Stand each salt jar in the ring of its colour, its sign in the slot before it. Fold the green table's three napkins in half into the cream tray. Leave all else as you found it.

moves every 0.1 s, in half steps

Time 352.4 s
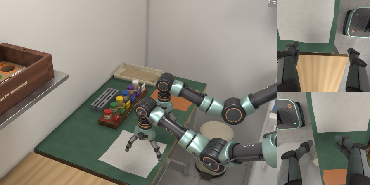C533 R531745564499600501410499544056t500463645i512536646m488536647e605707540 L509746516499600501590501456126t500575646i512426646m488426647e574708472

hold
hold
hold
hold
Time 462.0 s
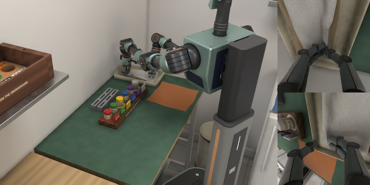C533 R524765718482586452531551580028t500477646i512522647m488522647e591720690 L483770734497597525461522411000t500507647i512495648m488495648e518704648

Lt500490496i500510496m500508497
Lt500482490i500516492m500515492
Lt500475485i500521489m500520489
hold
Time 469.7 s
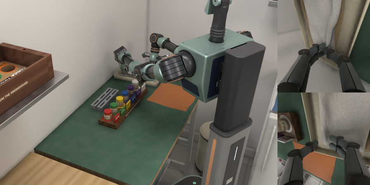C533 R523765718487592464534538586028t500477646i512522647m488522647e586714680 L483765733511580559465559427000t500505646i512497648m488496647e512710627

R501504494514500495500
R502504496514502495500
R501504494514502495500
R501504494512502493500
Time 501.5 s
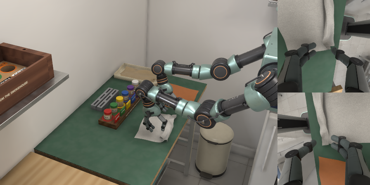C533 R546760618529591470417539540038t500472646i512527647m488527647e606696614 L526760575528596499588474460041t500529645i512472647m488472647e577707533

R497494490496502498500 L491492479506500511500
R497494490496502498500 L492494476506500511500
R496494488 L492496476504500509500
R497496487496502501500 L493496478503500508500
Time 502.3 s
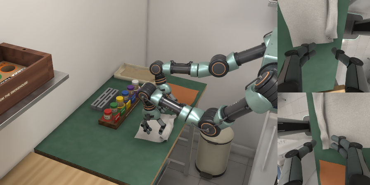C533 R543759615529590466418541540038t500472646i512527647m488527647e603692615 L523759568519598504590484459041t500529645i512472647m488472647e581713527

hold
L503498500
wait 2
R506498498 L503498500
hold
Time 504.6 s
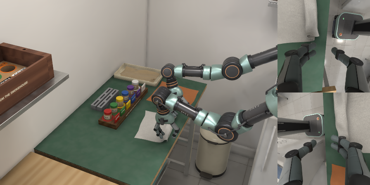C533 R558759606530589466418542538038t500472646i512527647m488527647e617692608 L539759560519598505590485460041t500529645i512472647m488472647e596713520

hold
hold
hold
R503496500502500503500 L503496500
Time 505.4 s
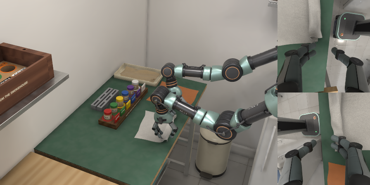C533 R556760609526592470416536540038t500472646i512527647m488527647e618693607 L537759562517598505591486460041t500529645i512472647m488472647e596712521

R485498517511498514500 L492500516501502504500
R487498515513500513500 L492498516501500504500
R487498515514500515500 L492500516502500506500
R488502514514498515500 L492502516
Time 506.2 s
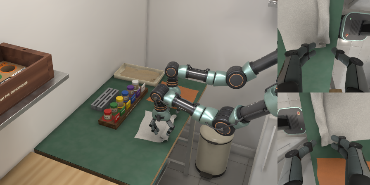C533 R549761616505599488410510543038t500472646i512527647m488527647e623701603 L533761569510599506591493459041t500529645i512472647m488472647e595709525

R492512509511500514500 L498514514501502504500
R493520508511498511500 L500520513501502504500
R496522505510498510500 L500522510501502504500
R498518504506498508500 L501520504501500504500
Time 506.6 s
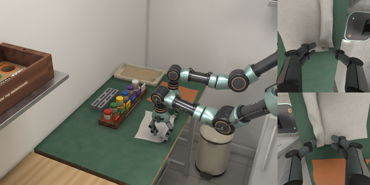C533 R547765618498600495409500542038t500472646i512527647m488527647e626704600 L532766572507600506591496458041t500529645i512472647m488472647e595709526

R498514501505500506500 L502514503
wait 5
L502498499
hold
hold
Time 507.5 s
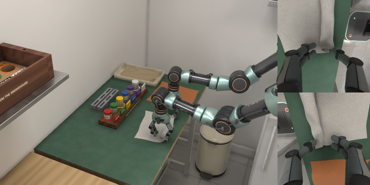C533 R547767618496600496409498542038t500472646i512527647m488527647e626705599 L532767572507600506591497458041t500529645i512472647m488472647e596709526

R501500502 L502500499501500502500
R501504502 L502502499
R501506502 L502506499501500504500
R501508502 L502506499
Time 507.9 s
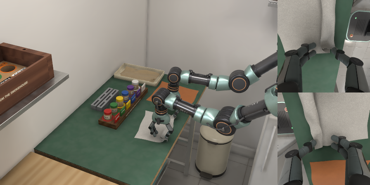C533 R546768618496600496409498542038t500472646i512527647m488527647e626705600 L532768572505600507591499458041t500529645i512472647m488472647e596710526

R500508503 L502508499501500504500
R502510503 L502510499501500504500
R502508503 L502510499501500504500
R502508503 L503508500
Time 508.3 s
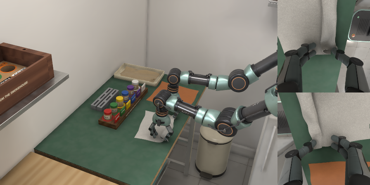C533 R546771619496600496409498542038t500472646i512527647m488527647e626705601 L531770572502600507591501458041t500529645i512472647m488472647e598711525

R501506502 L503506500501500504500
R501506502 L503504500
L503502498
hold
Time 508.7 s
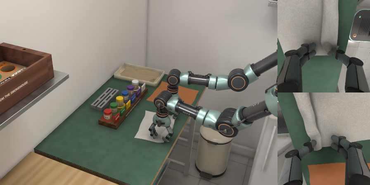C533 R546772620496600496409498542038t500472646i512527647m488527647e625704602 L532772572501600508591503458041t500529645i512472647m488472647e599711525

hold
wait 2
R503500498 L503500500
R503502498 L503504500
R502504499 L501504502
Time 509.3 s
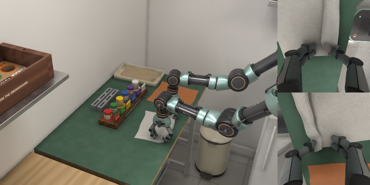C533 R546773619496600496409498542038t500472646i512527647m488527647e626704602 L532772573501600508591503458041t500529645i512472647m488472647e599711525

R502504499 L500504500
R502506499 L502504499
Rt500501500 L502506499
L502508499
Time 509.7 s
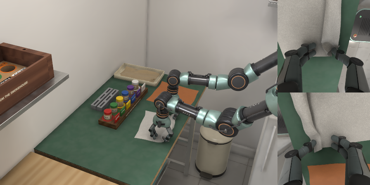C533 R546773619496600496409498542039t500471645i512527647m488527647e625703602 L532773573500600508591503458040t500529645i512472647m488472647e598711525

hold
L502506499
Lt500499501
Rt500501500
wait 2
Lm500501500
R502506499499500498500m500499500 L502506499500500500500
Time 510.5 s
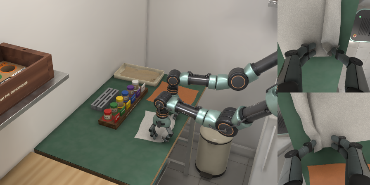C533 R546773619496600496409498542039t500471645i512527647m488527647e625703602 L532773573501600508591502458040t500529646i512472647m488472647e598711525

L502506499499500498500
R502506499498500497500t500502500 L502506499498500497500m500501499
hold
L503506498500500497500
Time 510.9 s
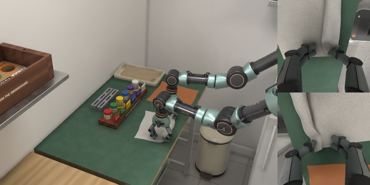C533 R546773620497600495409500542038t500472646i512527647m488526646e623702603 L531773573502600506591501458040t500529646i512472647m488472646e597710526

hold
Rm500501501
Lm500501501
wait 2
R503506498t500492500i500508500m500511501 L502506499t500508500i500492500m500492501
R500506500t500481500i500517500m500522501 L500506500t500519499i500483500m500481500
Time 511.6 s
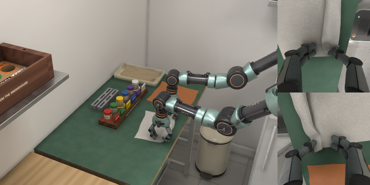C533 R546773620497600496409499542039t500471645i512529647m488526646e624702603 L531773573503600507591501458042t500530646i512471647m488472646e597710525

R498506501t500472499i500521500m500532500 L498506501t500531498i500476500m500468499
R497506502t500474498i500517500m500535499 L494506502t500538496i500474500m500458497
R495506504t500484498i500509499m500533497 L491506502t500522498m500459495
R494506505t500499500m500527496 L491506502t500505500i500491499m500466493
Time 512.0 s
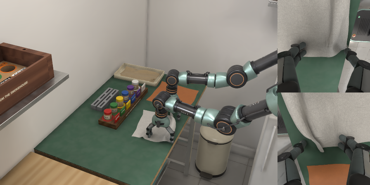C533 R545773620497600496409499542091t500442644i512549647m488551646e622700604 L531773573503600507591501458110t500567643i512443647m488437645e595709526

R494506505t500506501i500501500 L492502503t500495502i500496499
R495502504t500507501m500506499 L494504502i500494499m500507503
R497504502i500504501m500488503 L494504502t500497501i500493499m500517505
R497504502i500506500m500484503 L496504501i500493499m500517505
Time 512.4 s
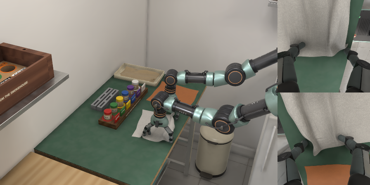C533 R543773620497600495409499542090t500447645i512544646m488565644e621698605 L529773574503600507591501458111t500564645i512443647m488430644e594708526

R497504502t500500501i500500501m500493503 L494504502t500498501i500498500m500506503
R495504504t500507501i500494500m500494502 L492504503t500494502i500506501m500505503
R497506502t500514500i500487499m500491502 L494506502t500490502i500511501m500506502
R498506501t500515500i500487499m500491501 L497506502t500488502i500511501m500507502
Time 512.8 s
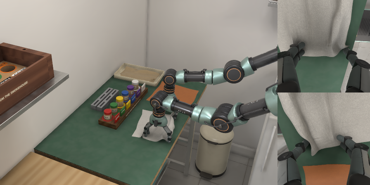C533 R542773621497600496409499542077t500452646i512539646m488553647e619695607 L528773574502600507591501458102t500562646i512445647m488439647e592706526

R500508503t500497499i500511500m500497499 L497508502t500490501
R500508503t500490500m500497500 L494506502t500493501i500503500m500504501
R501506502t500489499 L496506501t500497500m500502500
Rt500493500 L497506502t500499499
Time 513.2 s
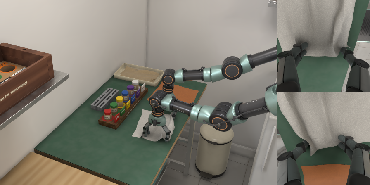C533 R540773622497600496409499542079t500450646i512546647m488548646e616691608 L527773575502600507591501458090t500555647i512451647m488444648e591705527

R504506499t500499500i500505500m500502500 L497506502m500499499
Rt500502500 L497506502t500499499m500499499
R507504500i500504500m500503500 L497506502i500501499m500499499
Ri500504500m500505501 L496504501t500499500i500502499
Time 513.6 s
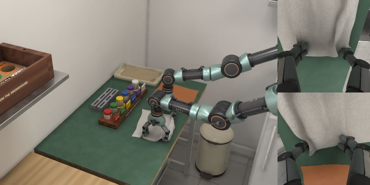C533 R540773622497600496409499542082t500448645i512549647m488547646e616690608 L526773576502600507591501458087t500554646i512452647m488448647e589703527

Ri500504500m500505501 L496504501t500498500m500498500
Rm500505501 L495504504t500497500i500502500m500498500
Rm500506501 Li500502500m500498500
Rm500506501 L498504501t500497500i500502500
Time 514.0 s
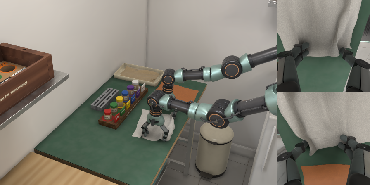C533 R540773622497600496409499542083t500449645i512551647m488547646e616690608 L524773576502600507591501458082t500552646i512454647m488452646e588702528

Rm500507501 Li500502500m500497501
Ri500500499m500508500 Lt500498500i500502500m500497501
Ri500498500 Lt500498500i500502500m500498501
Rm500509500 Li500502500
Rm500510500 Li500502500m500498500
R507504500t500501500i500498500m500509500 Lt500495500i500504500m500501500
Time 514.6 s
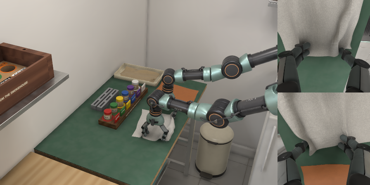C533 R540773622497600496409499542082t500449645i512550647m488547647e616690608 L524773576502600507591501458077t500549646i512457647m488453646e588701528

R507502500 L502500499
R510498497i500499500m500510500 L502496499
R515492496 L504490499i500502500
R516486495 L506484498t500499500i500502500m500501500
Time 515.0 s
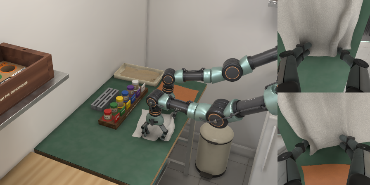C533 R541772622497600495409499542085t500450645i512549646m488554647e618694607 L524772576503600507591500458071t500545646i512460647m488454646e588702528

R517480492m500501499 L508478497t500502500i500494500
R514474492m500495499 L506474498i500493500
R509478496m500493500 L504478499
R504488499
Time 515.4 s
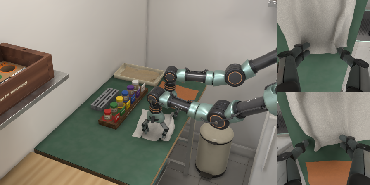C533 R543769621497600495409500542084t500450645i512549646m488553646e621699604 L525769576503600507591500458074t500546646i512456647m488454646e589703528

R503496500 L502496499t500501500
L502498499
hold
Ri500498500m500498500 L503496498t500499500i500502500m500502500
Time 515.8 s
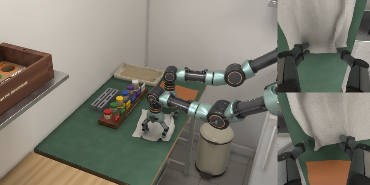C533 R543768621498600495409500542082t500450645i512549646m488549647e621699604 L525768576503600507591500458076t500547646i512454647m488454646e589703527

Rt500508500i500490500m500490500 Lt500490500i500510500m500510500
R503498498500498500500t500511500i500488500m500488500 L502498499500498500500t500489500i500512500m500512500
R502498499500496500500t500510500i500488500m500488500 L500498500500496500500t500489500i500512500m500512500
R499496498501494502500t500506500i500488500m500488500 L499498498498494501500t500489500i500511500m500511500
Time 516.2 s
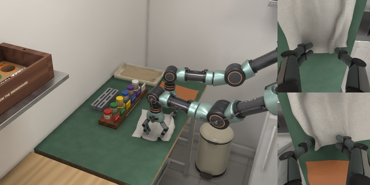C533 R543768621498600495409500541062t500459645i512538647m488538647e621699605 L524768576503600507591500459055t500537646i512465647m488465646e589703528

R499496498501494502500t500511500i500489500m500489500 L499496498498494501500t500495499i500503500m500503500
R500496497501492502500t500511500i500495500m500495500 L500496500498492501500t500499500i500501500
R499496498500492500500t500505500i500496500m500495500 L497496500498492501500t500497500i500503500m500502500
R499496498500492500500t500501500i500499500m500499500 L499498498498492501500t500488497i500509498m500509498
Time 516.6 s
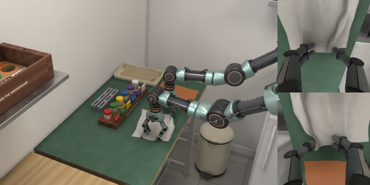C533 R542768621497600496407499536043t500469645i512530647m488530647e621698604 L524768576502600506593500463046t500532645i512469647m488469646e589702528

R497496500503492500500t500505499i500495499m500495499 L498496497498492501500t500497500i500503500m500504500
R500498497503492500500t500501500i500499500m500499500 L499498498498492501500t500494499i500505499m500505499
R500496497501492502500t500505499i500496499m500495499 L499496498498492501500t500504501i500498501m500499501
R499496498500492500500t500500501i500500501m500501500 L499498498498492501500t500503501
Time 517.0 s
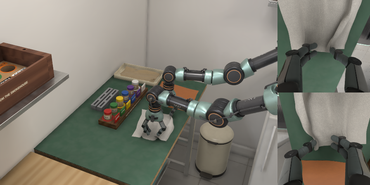C533 R541768621498600497405499531037t500472645i512527646m488526646e620697605 L523768576501600505595500469032t500524645i512475646m488475646e588701528

R499496498500492500500m500501500 L499496498498492501500m500498501
R500494500501492502500 L499496498498492501500
R502498499 L500496500
R503498498500496500500 L502498499501496502500
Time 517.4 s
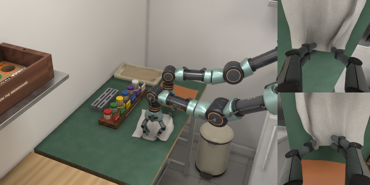C533 R540767621497600497403498526038t500472646i512527647m488527646e619696605 L522767576500600504597501474037t500528646i512473647m488473647e587701529

R503496498500498500500 L502498499
hold
hold
hold
L504498499
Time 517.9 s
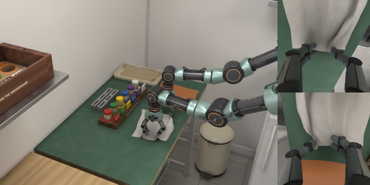C533 R540767621498600497403498525038t500472646i512527647m488527646e619695605 L522768576500600504597501475037t500528646i512473647m488473647e588701528

L509496496 B503500500
L515496493 B506500500
L521498491 B510500500
L523500490 B512500500
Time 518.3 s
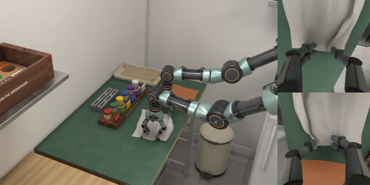C533 R539767621497600497403498525038t500472646i512527647m488527646e617695606 L522767576500600504597501475038t500528646i512473647m488473647e589704529

L523500490 B513500500
L521500489 B512500500
L520498490 B509500500
L515496493 B506500500
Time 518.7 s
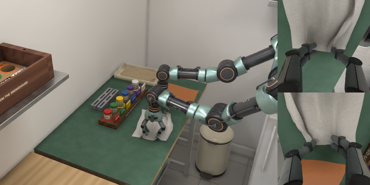C533 R533768624498600497403499525038t500472646i512527647m488527646e612695608 L521768576500600504597501475038t500528646i512473647m488473647e589708530

hold
hold
hold
L502498499
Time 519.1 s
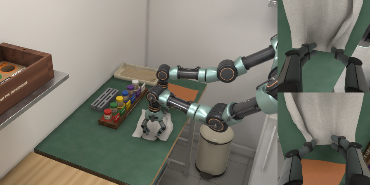C533 R534767624498600497403498525038t500472646i512527647m488527646e612695608 L522767576500600504597501475038t500528646i512473647m488473647e589709530

hold
hold
hold
hold
R504492499t500503499i500496499m500498500 L502492499t500497500i500503500m500503500
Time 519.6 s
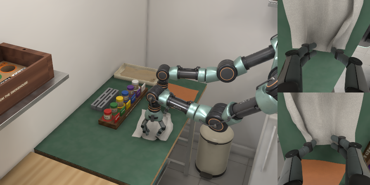C533 R533767624498600497403498525038t500472646i512527647m488527646e612695608 L522767576500600504597501475038t500528646i512473647m488473647e589709530

R504490499t500506499i500494499m500496500 L502488499499500498500t500489500i500511500m500511500
R502488499499500498500t500505500i500494500 L501488502t500488500i500512500m500512500
R502490499500500497500t500504500i500496500m500496500 L500490503499500496500t500495499i500504499m500504499
R501492502500500497500t500500501i500499500m500500501 L500494503t500497500i500503500m500503500
